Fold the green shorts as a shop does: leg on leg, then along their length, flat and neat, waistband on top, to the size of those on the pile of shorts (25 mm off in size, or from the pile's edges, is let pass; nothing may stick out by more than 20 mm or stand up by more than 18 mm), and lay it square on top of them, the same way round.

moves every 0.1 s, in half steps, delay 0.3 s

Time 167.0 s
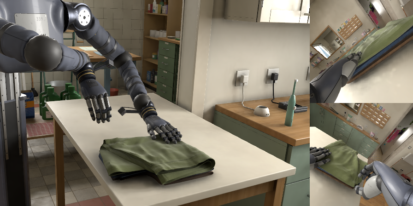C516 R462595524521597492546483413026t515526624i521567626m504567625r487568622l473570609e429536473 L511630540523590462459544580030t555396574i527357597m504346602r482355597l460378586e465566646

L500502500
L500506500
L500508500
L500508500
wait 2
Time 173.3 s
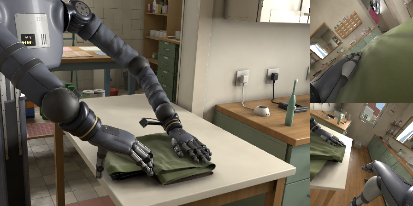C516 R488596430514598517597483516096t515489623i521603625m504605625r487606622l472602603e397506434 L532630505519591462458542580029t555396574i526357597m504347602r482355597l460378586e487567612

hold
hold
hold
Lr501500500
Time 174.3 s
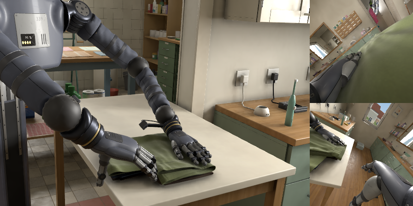C516 R489597426513598518596483522096t515488623i521604625m504606625r487607622l472604602e399513435 L532632505519591463458542581030t555396574i527357597m504347601r483355597l460378586e486568611

L498480501i499500500
L498478501
L500478500
L498480501
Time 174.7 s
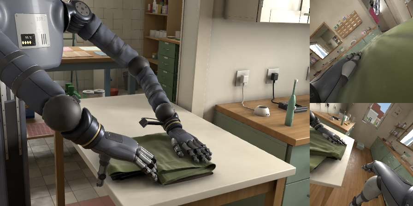C516 R489597426513598518596483522096t515488623i521604625m504606625r487607622l472604602e399513435 L532629506520591463457542580030t555396574i527357597m504347601r482355597l460378586e486567612

L498480501502500501500
L496482501
L494486500
L485486498502500499500
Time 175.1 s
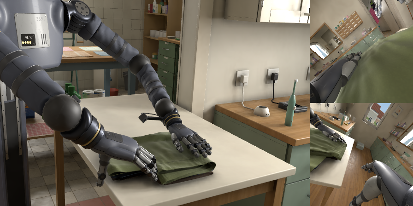C516 R489597426513598518596483522096t515488623i521604625m504606625r487607622l472604602e399513435 L531625506520591463457542580030t555396574i526357597m504347601r482355597l460378586e487565614

L474486495502500501500
L462488489502500501500
L453490486504500501500
L448492485506500500500
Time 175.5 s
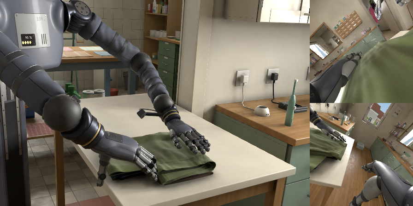C516 R489597426513598518596483522096t515488623i521604625m504606625r487607622l472604602e399513435 L529621505519592465457540581030t555396574i526357597m504347601r482355597l460378586e488563615

L448492485
L451498486504500501500
L453502486504500501500e497510490
L455506485504500501500e496512486
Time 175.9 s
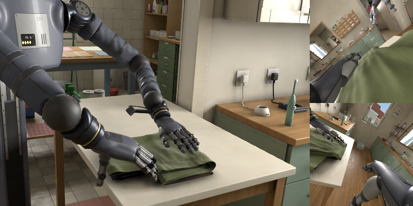C516 R489597426513598518596483522096t515488623i521604625m504606625r487607622l472604602e399513435 L519619503519593468457537582030t555396574i526357597m504347601r482355597l460378586e487565615

L457508486506502500500
L466510488
L475512492502500499500
L487514497
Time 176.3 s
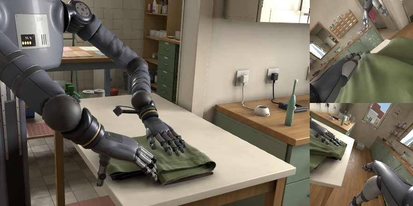C516 R489597426513598518596483522096t515488623i521604625m504606625r487607622l472604602e399513435 L509620500518594471456534583030t555396574i526357597m504347601r482355597l460378586e485569614

L495514497
L498516499
L498518501
L500518500
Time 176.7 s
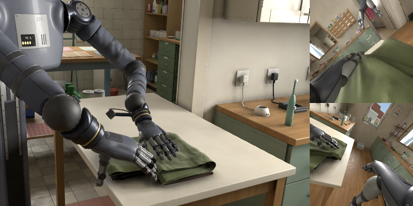C516 R489597426513598518596483522096t515488623i521604625m504606625r487607622l472604602e399513435 L504622498518594472457533584030t555396574i526357597m504347601r482355597l460378586e483571612

L499516498
L498516501
L498516501
L498516501
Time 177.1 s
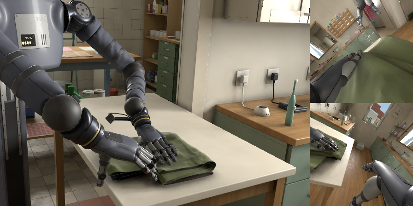C516 R489597426513598518596483522096t515488623i521604625m504606625r487607622l472604602e399513435 L504627498518594472457533584030t555396574i526357597m504347601r482355597l460378586e481573611

L500514500
L500510500m500500501
Li501501501r501501501
hold
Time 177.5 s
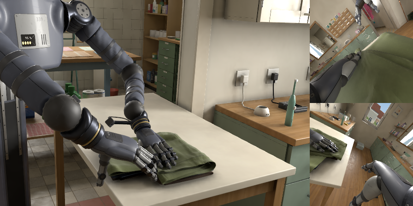C516 R489597426513598518596483522096t515488623i521604625m504606625r487607622l472604602e399513435 L504630498518594472457533584030t555396574i526356596m504347601r482354597l460377586e480575611

hold
Lm500501502
Lr500501502
hold
L501504498i501501502m500500499
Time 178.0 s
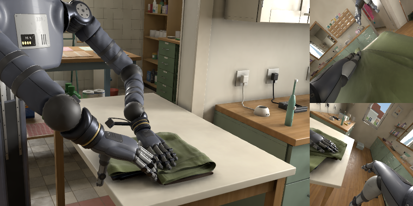C516 R489597426513598518596483522096t515488623i521604625m504606625r487607622l472604602e399513435 L504630498519594472457534584030t555396574i527356596m504346601r482355597l460377585e479576610

L503504495r500502501
L503504495
L503504495i500501501
L504506493i500500499m501499498
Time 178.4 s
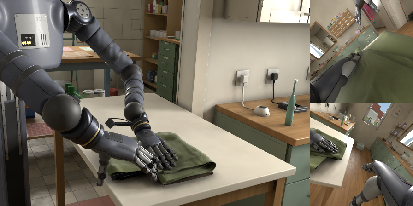C516 R489597426513598518596483522096t515488623i521604625m504606625r487607622l472604602e399513435 L504630498519594471457534584030t555396574i527356596m504346602r482355598l460377585e479576610

L504506493i500500499
L504504493i500501500m501499497r501500500
L504504493t499500501i500501501m500499497
Lt498500501m500499496
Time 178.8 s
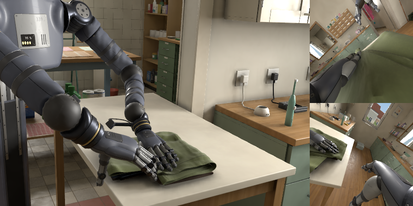C516 R489597426513598518596483522096t515488623i521604625m504606625r487607622l472604602e399513435 L505630496519594471457534584029t555396574i527356597m504348604r482356598l460377585e479576609

Lt497499500m500498495r500499500
Lt497499500m500497493
Lm500498496
Lt498499500m500499500
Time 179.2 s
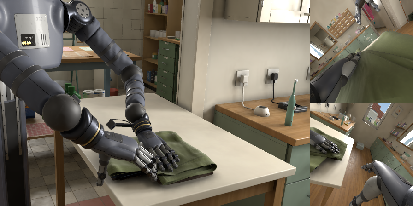C516 R489597426513598518596483522096t515488623i521604625m504606625r487607622l472604602e399513435 L505630495519594471457534584030t554396575i527357596m505346602r483355597l460377585e480576608

Li500501502m500499501r499501501
L500502500t499500500m500501502
L500498500i499501502m500503505r499501501
L501498498r500501501
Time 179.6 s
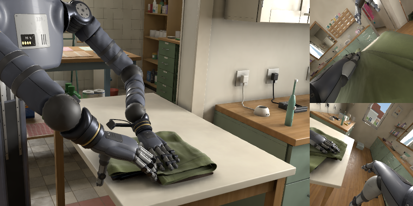C516 R489597426513598518596483522096t515488623i521604625m504606625r487607622l472604602e399513435 L505630495519594472457534584030t552395574i527356596m505344597r483354597l460377585e480576608

L503500495r500501501
L504500493t499500501i500499499
L504500493
L504502493i501499498
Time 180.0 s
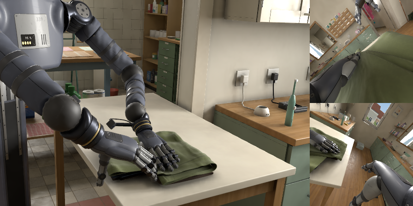C516 R489597426513598518596483522096t515488623i521604625m504606625r487607622l472604602e399513435 L505630495519594472457534584029t551395574i526356597m505346601r482355598l460377585e480575608

L504502493t501500500m499501500
L504502493t501500500
L502502493i500499498
L502502493i500499498
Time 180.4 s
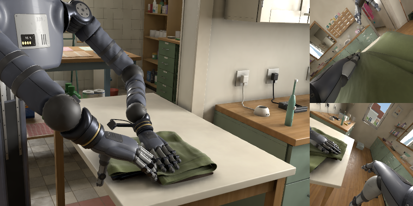C516 R489597426513598518596483522096t515488623i521604625m504606625r487607622l472604602e399513435 L506630493519594472457533584029t551395575i527356597m505346602r482355598l460377585e480575606

Li500499497r500500499
Li500498496
Lt501500499i501497494
Li501496492m501500500
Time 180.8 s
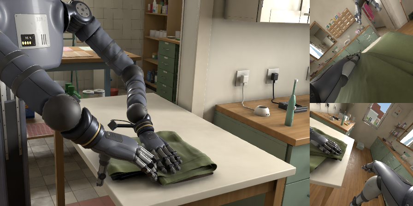C516 R489597426513598518596483522096t515488623i521604625m504606625r487607622l472604602e399513435 L507630492519594472457534584028t552395575i527358599m504347602r482355598l460377585e481575605

L500500500t501501500i501496492
L500492500t501501500i500497494
L500484500502500501500i500501502
L500482500t499500500i500503506
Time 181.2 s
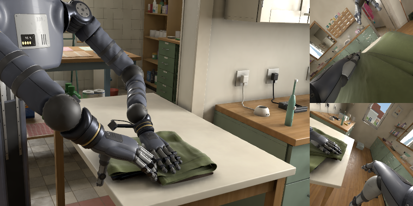C516 R489597426513598518596483522096t515488623i521604625m504606625r487607622l472604602e399513435 L507630492518594472457533584029t552395574i527355594m504347602r482355597l460377585e481575605

L500480500t501500500
L501478502t503500500
L501478502
L499480504
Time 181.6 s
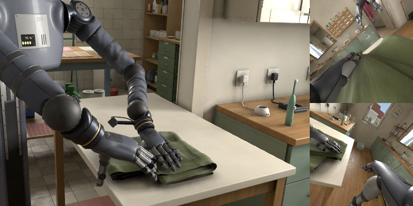C516 R489597426513598518596483522096t515488623i521604625m504606625r487607622l472604602e399513435 L507627492518595473457532584030t552396574i527355595m505347602r482355597l460377585e482574605

L499478504
L498478509t501501500
L498478517
L494478533t500500501e509480535
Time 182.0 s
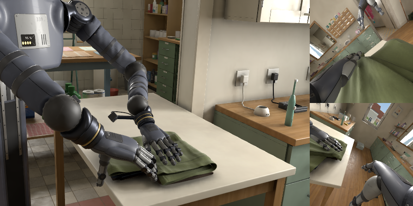C516 R489597426513598518596483522096t515488623i521604625m504606625r487607622l472604602e399513435 L507623493518595473457532584029t556396574i527356596m505347602r482355597l460377585e483572606

L490480550498500501500
L491480567
L489484575499500502500
L487488576498500501500
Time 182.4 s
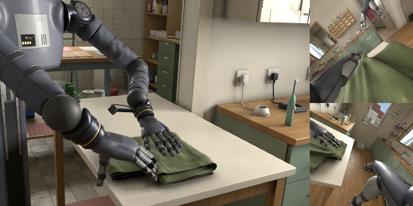C516 R489597426513598518596483522096t515488623i521604625m504606625r487607622l472604602e399513435 L506618498518595473457532584030t556397574i527356596m505347602r482355597l460377585e485569610

L486494574498500501500
L488496573
L490496571498502501500
L488498573
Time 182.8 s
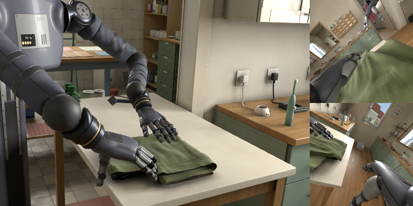C516 R489597426513598518596483522096t515488623i521604625m504606625r487607622l472604602e399513435 L503615514518594471457534583030t556396575i527356597m505347602r482355597l460377585e483564626

L489498575498500501500
L489498575
L489498575
L489500577
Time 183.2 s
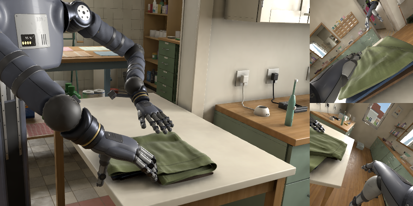C516 R489597426513598518596483522096t515488623i521604625m504606625r487607622l472604602e399513435 L501614530517594470457535583030t556396575i527356597m505347602r482355597l460377585e479557641

L489500577498500501500
L489498575e482432542
L488500573
L490500573
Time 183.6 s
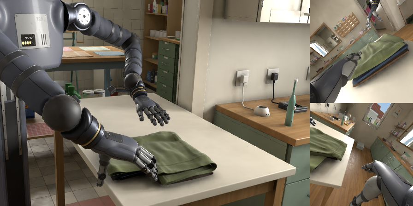C516 R489597426513598518596483522096t515488623i521604625m504606625r487607622l472604602e399513435 L499613547517594469457535583030t556396575i527356597m505347602r482355597l460377585e474546654

R500500500 L490502571e518412504
L489500567
L490498565
L488500563
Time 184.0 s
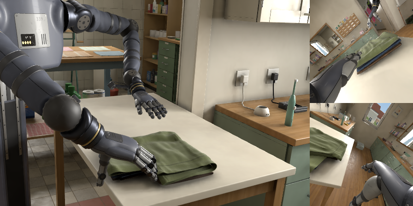C516 R489597426513598518596483522096t515488623i521604625m504606625r487607622l472604602e399513435 L497613561517593468457536583030t556396575i527356597m505347602r482355597l460377585e471531661

L489500561498500501500
L491500558
L492500556
L493500552
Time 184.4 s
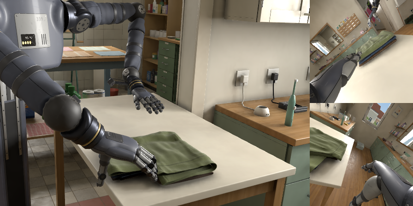C516 R489597426513598518596483522096t515488623i521604625m504606625r487607622l472604602e399513435 L494613577517593468457536583030t556396575i527356597m505347602r482355597l460377585e479512656

L495500543
L498500523
hold
hold
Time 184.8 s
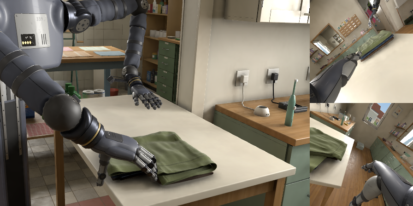C516 R489597426513598518596483522096t515488623i521604625m504606625r487607622l472604602e399513435 L492613588517593467457537582030t556396575i527356597m505347602r482355597l460377585e482504652

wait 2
Re492514492
Re482524486
Re480524487 L498500501
Re481524491 Le501502498
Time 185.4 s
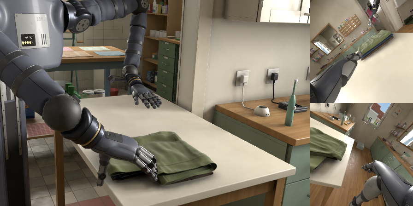C516 R489597426513598518596483522096t515488623i521604625m504606625r487607622l472604602e399513435 L492613590517593467457537582030t556396575i527356597m505347602r482355597l460377585e482503651

Re481528491
Re483526492
Re484526494
Re482530494
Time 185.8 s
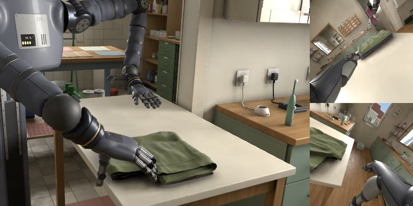C516 R489597426513598518596483522096t515488623i521604625m504606625r487607622l472604602e395518432 L492613590517593468457537582030t556396575i527356597m505347602r482355597l460377585e482503651

Re484532496
Re487532497
Re487532499
Re490534501
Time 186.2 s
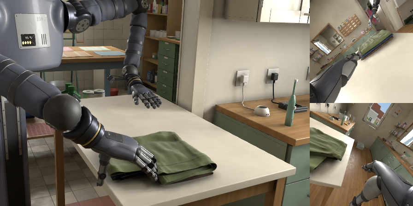C516 R489597426513598518596483522096t515488623i521604625m504606625r487607622l472604602e391524431 L492613590517593468457537582030t556396575i527356597m505347602r482355597l460377585e482503651

Re492536502
Re490536503
Re491536504
Re493534506
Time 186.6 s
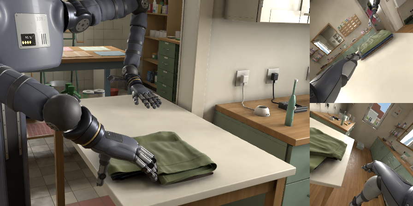C516 R489597426513598518596483522096t515488623i521604625m504606625r487607622l472604602e388531430 L492613590517593468457537582030t556396575i527356597m505347602r482355597l460377585e482503651

Re496538509
Re497538511
Re500540515
Re502540516
